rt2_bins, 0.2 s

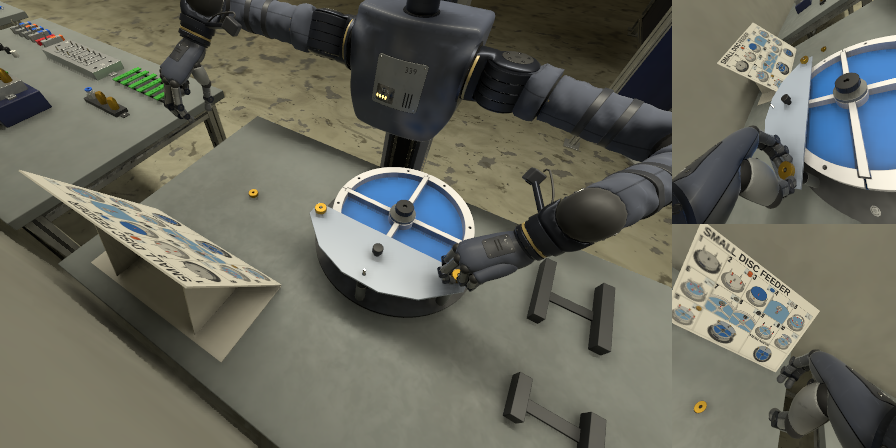R 439 -351 242, 0 0 -100, 98 -20 0, 36, tips 15 21 124, 24 72 125, 6 72 125, -10 40 66, -22 39 60. L 463 302 132, 0 0 -100, -54 84 0, 17, tips 16 -32 124, 24 -64 124, 6 -65 125, -10 -41 57, -21 -41 52. Base. Camera 815 230 641, -52 -30 -80, -51 86 1

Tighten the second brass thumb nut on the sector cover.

0 128 128 128 128 128 128 160 128 128 128 128 128 128 128 128 128 128 128 128 128 128 128 128 128 128 128 128 53 248 128 128 128 128 128 128 128 128 128 128 127 127 128 128 128 128 128 128
